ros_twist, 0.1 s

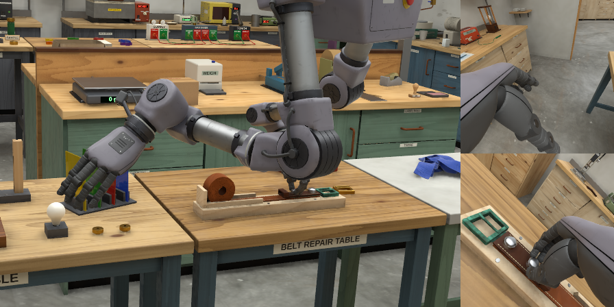R 332 -405 58, 0 0 -100, -95 32 0, 16, tips 16 31 124, 22 62 125, 5 61 125, -12 43 56, -28 41 51. L 328 412 247, 48 9 -87, 17 -98 0, 96, tips 15 12 123, 26 -105 124, 5 -106 125, -16 -106 122, -40 -102 103. Base. Camera -661 1327 682, 56 -79 -26, -80 -59 6

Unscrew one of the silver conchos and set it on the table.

right_twist: {linear: {x: 0.000, y: 0.000, z: 0.000}, angular: {x: 0.00, y: 0.00, z: 0.00}}
right_gripper: {position: 0.001}
right_thumb: {thumb_x: -0.006, thumb_y: -0.064, thumb_z: 0.021}
right_index: {index_x: 0.010, index_y: 0.047, index_z: 0.015}
right_middle: {middle_x: 0.000, middle_y: 0.031, middle_z: 0.010}
right_ring: {ring_x: 0.000, ring_y: 0.000, ring_z: 0.000}
right_little: {little_x: 0.000, little_y: 0.000, little_z: 0.000}
left_twist: {linear: {x: 0.000, y: 0.000, z: 0.000}, angular: {x: 0.00, y: 0.00, z: 0.00}}
left_gripper: {position: 0.096}
left_thumb: {thumb_x: 0.000, thumb_y: 0.000, thumb_z: 0.000}
left_index: {index_x: 0.000, index_y: 0.000, index_z: 0.000}
left_middle: {middle_x: 0.000, middle_y: 0.000, middle_z: 0.000}
left_ring: {ring_x: 0.000, ring_y: 0.000, ring_z: 0.000}
left_little: {little_x: 0.000, little_y: 0.000, little_z: 0.000}
cmd_vel: {linear: {x: 0.000, y: 0.000}, angular: {z: 0.00}}
